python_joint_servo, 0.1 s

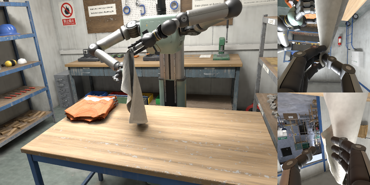R joints 60 53 -111 126 46 -30 -43, 551 -62 1097, 84 53 -13, -53 85 0, 36, tips 0 -28 145, 23 26 147, 0 26 147, -23 26 147. L joints 117 53 -115 112 -16 25 2, 563 33 1279, 19 -87 -46, 98 21 0, 0, tips 0 4 142, 23 -3 144, 0 -13 147, -23 -1 144. Torso joints 848. Base. Camera 1579 657 1449, -81 -48 -33, -49 87 -8
right.servo_j([1.041, 0.927, -1.932, 2.198, 0.810, -0.521, -0.742])
right.gripper.move(0.036)
right.move_thumb(0.000, -0.028, 0.145)
right.move_index(0.023, 0.026, 0.147)
right.move_middle(0.000, 0.026, 0.147)
right.move_ring(-0.023, 0.026, 0.147)
left.servo_j([2.033, 0.932, -2.006, 1.954, -0.274, 0.438, 0.033])
left.gripper.move(0.000)
left.move_thumb(0.000, 0.004, 0.142)
left.move_index(0.023, -0.003, 0.144)
left.move_middle(0.000, -0.013, 0.147)
left.move_ring(-0.023, -0.001, 0.144)
torso.move(0.848)
base.move(0.000, 0.000, 0.000)

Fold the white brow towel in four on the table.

right.servo_j([1.087, 0.890, -1.938, 2.152, 0.777, -0.542, -0.684])
right.gripper.move(0.035)
right.move_thumb(0.000, -0.027, 0.145)
right.move_middle(0.000, 0.025, 0.147)
left.servo_j([2.036, 0.933, -2.005, 1.955, -0.275, 0.439, 0.035])
left.move_thumb(0.000, -0.005, 0.137)
left.move_index(0.023, -0.002, 0.144)
left.move_middle(0.000, 0.000, 0.142)
torso.move(0.847)
